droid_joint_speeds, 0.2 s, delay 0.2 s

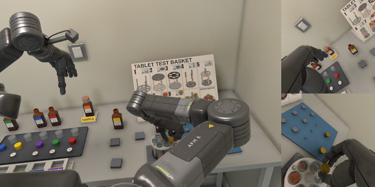R joints 97 51 -103 106 64 -107 133, 463 -332 110, 1 0 -100, 18 -98 0, 18, tips 15 30 124, 24 62 125, 6 63 125, -10 42 56, -22 42 51. L joints 112 12 -64 93 73 -112 74, 437 -12 407, 0 0 -100, -100 0 0, 96, tips 15 12 123, 21 -106 124, 4 -106 125, -13 -107 122, -28 -104 102. Torso joints 307. Base. Camera -198 -300 721, 85 8 -51, 2 -99 -11

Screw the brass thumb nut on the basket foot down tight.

[0.09, 0.60, -0.09, 0.66, -0.68, 0.90, -1.55, 0.77, -0.002, -0.010, 0.001, 0.001, 0.008, 0.001, 0.000, 0.008, 0.001, 0.000, -0.005, -0.001, 0.000, 0.000, 0.000, 0.00, -0.01, 0.00, 0.00, 0.00, 0.00, 0.01, 0.00, 0.000, 0.000, 0.000, 0.000, 0.000, 0.000, 0.000, 0.000, 0.000, 0.000, 0.000, 0.000, 0.000, 0.000, 0.000, 0.000, 0.000, 0.000, 0.00]
